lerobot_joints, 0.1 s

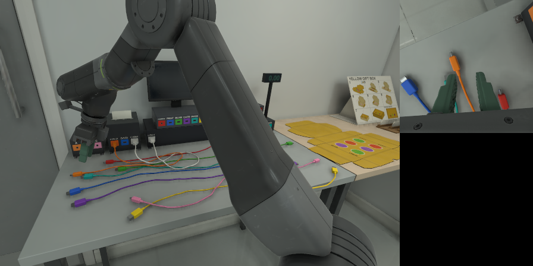R joints -38 46 61 13 57 -41, 595 395 865, 10 33 -94, 96 -28 0, 26. Torso joints 330. Base. Camera -60 241 1195, 87 -31 -39, -32 -95 3
{"j1.pos": -38.1, "j2.pos": 46.2, "j3.pos": 60.8, "j4.pos": 13.5, "j5.pos": 57.3, "j6.pos": -41.1, "grip.pos": 23, "t1.pos": 329.6, "forward.pos": 0.0, "left.pos": 0.0, "turn_left.pos": 0.0}

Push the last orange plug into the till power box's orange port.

{"j1.pos": -39.1, "j2.pos": 47.3, "j3.pos": 59.7, "j4.pos": 15.2, "j5.pos": 58.8, "j6.pos": -47.8, "grip.pos": 23, "t1.pos": 329.6, "forward.pos": 0.1, "left.pos": 0.0, "turn_left.pos": 0.0}
